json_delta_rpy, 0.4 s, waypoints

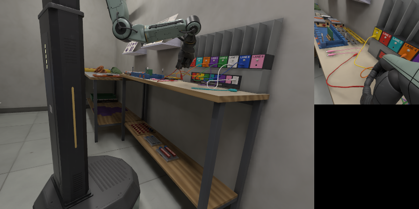R 437 -237 939, -10 31 -94, 95 32 1, 0, tips 22 47 129, 25 62 131, 8 54 76, -14 51 67. Base. Camera -312 -827 934, 69 69 -23, 72 -69 7

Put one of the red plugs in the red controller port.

{"arm": {"position": {"x": 26.7, "y": -61.8, "z": -22.6}, "rotation": {"roll": -11.8, "pitch": -3.5, "yaw": 13.9}, "thumb": {"thumb_x": 1.2, "thumb_y": 11.2, "thumb_z": -6.6}, "index": {"index_x": 2.6, "index_y": -11.6, "index_z": -7.6}, "middle": {"middle_x": 0.0, "middle_y": -0.1, "middle_z": 0.2}, "ring": {"ring_x": 0.0, "ring_y": -0.8, "ring_z": 0.5}}}
